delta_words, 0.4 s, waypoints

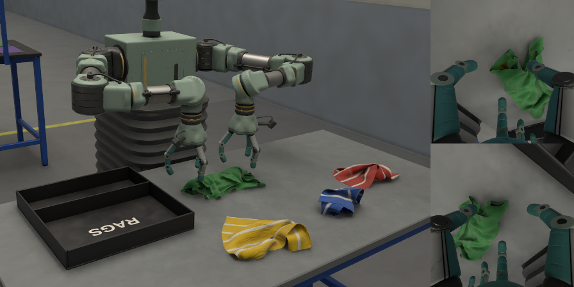R -52 586 1377, 0 100 0, -60 0 80, 95, tips 0 -56 147, 48 28 147, -48 27 147. L 107 588 1495, 0 100 0, 59 0 -81, 95, tips 0 56 147, 48 -28 147, -48 -28 147. Base. Camera 655, 1 34 94, 100 -4 0

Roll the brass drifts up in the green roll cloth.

R left 6 down 52 away 3 tipaway 0 open 9t500495500i505503500m495503500 L left 4 down 52 away 4 tipaway 0 open 9t500505500i504497500m495497500 B500500500
